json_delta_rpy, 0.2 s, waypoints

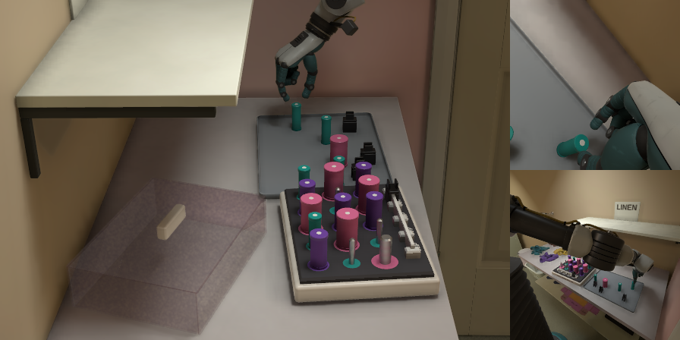R 281 -715 89, 0 0 -100, 97 -24 0, 17, tips 15 24 124, 15 68 125, 6 43 74, -10 40 66, -21 39 60. Base. Camera 1256 706 826, -46 -75 -47, -85 53 -3

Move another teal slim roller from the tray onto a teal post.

{"arm": {"position": {"x": -0.1, "y": -1.2, "z": -3.5}, "grip": 0.18, "thumb": {"thumb_x": 0.1, "thumb_y": -0.1, "thumb_z": 0.0}, "index": {"index_x": -0.2, "index_y": 0.2, "index_z": 0.0}, "middle": {"middle_x": -0.4, "middle_y": 0.1, "middle_z": -0.7}, "ring": {"ring_x": 0.0, "ring_y": 0.0, "ring_z": 0.1}, "little": {"little_x": 0.8, "little_y": 0.0, "little_z": -0.7}}, "base": {"forward": 0.0, "left": 0.1, "turn_left": 0.0}}
